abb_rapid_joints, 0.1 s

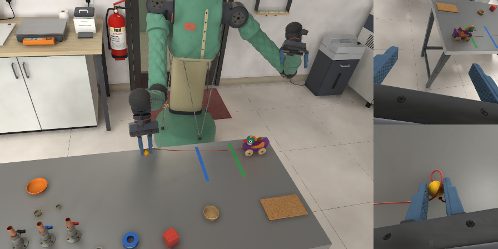R joints 51 -3 7 76 2 -100 162, 1032 -237 89, 44 13 -89, 26 -97 -1, 23. L joints 2 50 30 143 -123 83 23, 576 462 274, 87 -14 -47, -13 -99 5, 110. Torso joints 580. Camera 1817 -163 899, -76 7 -64, 3 100 7
T_ROB_R: MoveAbsJ [50.5,-3.2,7.1,76.4,1.9,-100.1,161.9], vmax, fine, tool0;
T_ROB_R: g_MoveTo 23.0;
T_ROB_L: MoveAbsJ [2.4,49.6,30.1,143.1,-122.7,82.7,22.7], vmax, fine, tool0;
T_ROB_L: g_MoveTo 110.0;
Set_torso [580.0];

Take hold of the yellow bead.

T_ROB_R: MoveAbsJ [50.6,-4.8,10.5,77.1,-3.0,-100.0,161.4], vmax, fine, tool0;
T_ROB_R: g_MoveTo 0.0;
T_ROB_L: MoveAbsJ [2.4,49.7,30.1,143.1,-122.7,82.8,22.7], vmax, fine, tool0;
